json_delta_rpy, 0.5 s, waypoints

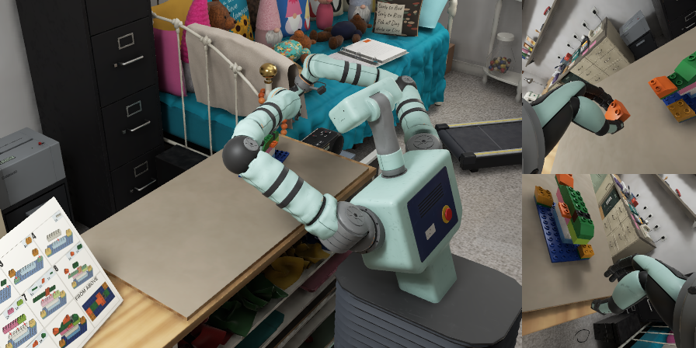R 639 -240 94, 0 0 -100, 70 72 0, 46, tips 13 10 104, 20 68 105, 5 69 105. L 532 97 145, -1 1 -100, -88 -48 0, 27, tips 13 -20 104, 20 -60 105, 6 -60 105. Base. Camera -489 1369 1092, 52 -67 -53, -79 -61 -1

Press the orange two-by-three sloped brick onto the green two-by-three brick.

{"right": {"position": {"x": -0.4, "y": 0.2, "z": 0.2}, "rotation": {"roll": 0.1, "pitch": 0.0, "yaw": 0.0}, "thumb": {"thumb_x": 0.1, "thumb_y": 0.1, "thumb_z": 0.0}, "index": {"index_x": 0.0, "index_y": 0.2, "index_z": 0.0}, "middle": {"middle_x": -0.5, "middle_y": 0.1, "middle_z": -0.1}}, "left": {"position": {"x": 50.7, "y": -118.4, "z": 4.8}, "rotation": {"roll": -0.5, "pitch": -0.4, "yaw": -10.3}, "grip": 0.15, "thumb": {"thumb_x": 1.0, "thumb_y": -12.3, "thumb_z": -2.6}, "index": {"index_x": -0.4, "index_y": 5.4, "index_z": -1.0}, "middle": {"middle_x": -0.3, "middle_y": 6.2, "middle_z": -1.7}}, "base": {"forward": -0.1, "left": 0.0, "turn_left": 0.0}}
